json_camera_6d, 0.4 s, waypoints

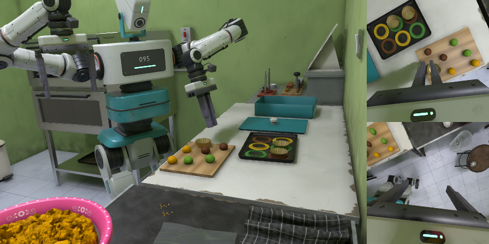R -342 -95 942, 7 96 28, -83 21 -52, 128. L 108 6 1162, 29 95 7, -65 25 -72, 15. Base. Camera 438, -7 -96 -28
{"right": {"position": [-0.342, -0.095, 0.942], "rotation": [0.558, 0.194, -0.807, -0.827, 0.207, -0.523], "gripper": 0.128}, "left": {"position": [0.108, 0.006, 1.162], "rotation": [0.701, -0.163, -0.694, -0.651, 0.251, -0.716], "gripper": 0.015}, "base": [0.000, 0.000, 0.000]}

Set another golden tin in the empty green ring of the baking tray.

{"right": {"position": [-0.342, -0.095, 0.941], "rotation": [0.558, 0.194, -0.807, -0.827, 0.208, -0.522], "gripper": 0.128}, "left": {"position": [0.074, 0.042, 1.179], "rotation": [0.703, -0.157, -0.694, -0.652, 0.249, -0.717], "gripper": 0.015}, "base": [0.000, 0.000, 0.000]}
